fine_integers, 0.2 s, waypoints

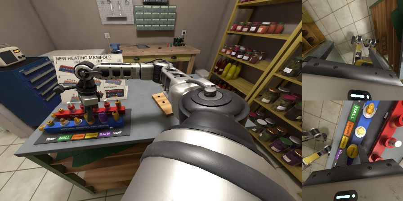R 480 -220 85, 12 28 -95, 93 -36 1, 32. L 305 264 318, 0 0 -100, 0 -100 0, 110. Base. Head -62 38. Camera 80 -76 427, 37 -69 -62, -88 -47 0
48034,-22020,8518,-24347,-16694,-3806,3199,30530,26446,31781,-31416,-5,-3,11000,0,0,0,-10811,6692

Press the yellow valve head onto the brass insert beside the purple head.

48041,-22019,8719,-24326,-16697,-3726,2218,30543,26433,31819,-31415,-3,-8,11000,-12,-7,-3,-10806,6692
